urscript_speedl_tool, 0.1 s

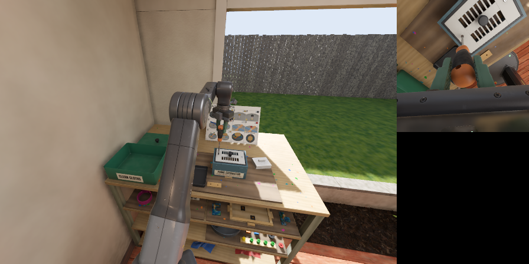R 128 433 740, -1 100 -2, 71 -1 -71, 33. Camera 1577, 0 52 86, 100 0 0

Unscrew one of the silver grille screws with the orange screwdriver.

speedl(in_tool([-0.009, -0.012, 0.000, -0.02, 0.02, -2.20]), a=5)
rq_move(201)
